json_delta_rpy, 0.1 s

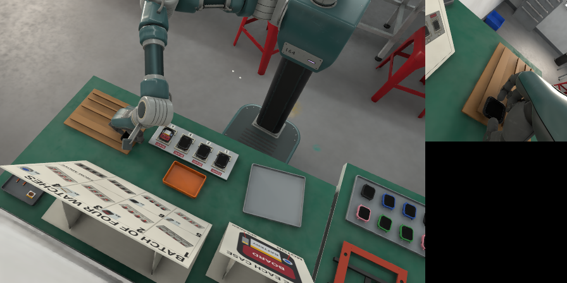R 609 -305 18, 0 0 -100, 9 -100 0, 19, tips 17 23 107, 17 70 107, 7 45 64, -10 41 58, -22 41 52. Base. Camera 892 91 827, -45 -19 -87, -53 85 9

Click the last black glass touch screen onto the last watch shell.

{"arm": {"position": {"x": -9.2, "y": 10.9, "z": 0.9}, "grip": 0.04}}
